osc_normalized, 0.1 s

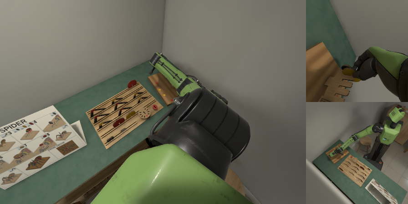R 481 -661 144, -24 -59 -77, 93 -37 0, 1, tips 15 39 125, 24 56 126, 6 55 126, -10 43 56. Base. Head -52 58. Camera 93 -55 759, 33 -42 -85, -79 -62 0

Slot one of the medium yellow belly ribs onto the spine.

[0.001, -0.001, -0.016, 0.000, 0.000, 0.000, 0.99, 0.000, 0.000, 0.000, 0.000, 0.000, 0.000, 0.000, 0.000, 0.000, 0.000, 0.000, 0.000, 0.000, 0.000, 0.000, 0.000, 0.000]
